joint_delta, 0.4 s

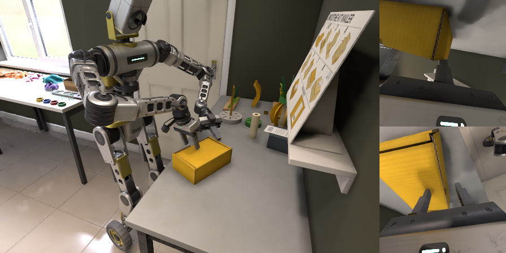R joints 76 27 -97 106 65 -66 3, 418 -18 902, 18 23 -96, -97 19 -14, 60. L joints 47 50 -87 110 -29 -32 94, 490 93 907, 79 -50 -34, 52 85 -4, 0. Torso joints 468. Base. Camera 855 -672 1407, -50 73 -47, 82 57 2

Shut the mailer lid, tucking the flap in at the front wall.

R537513510523542485499481 L551520476543575470450515 T499 B500500500
